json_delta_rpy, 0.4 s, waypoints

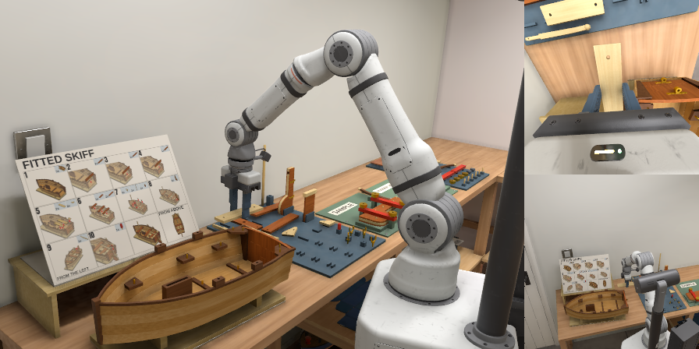R 561 -132 164, 0 -1 -100, -92 40 -1, 37. Camera 46 1097 698, 33 -89 -30, -93 -36 4

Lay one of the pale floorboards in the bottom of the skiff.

{"arm": {"position": {"x": -31.0, "y": 138.6, "z": 27.9}, "rotation": {"roll": 0.5, "pitch": 0.2, "yaw": -0.5}, "grip": 0.00}}
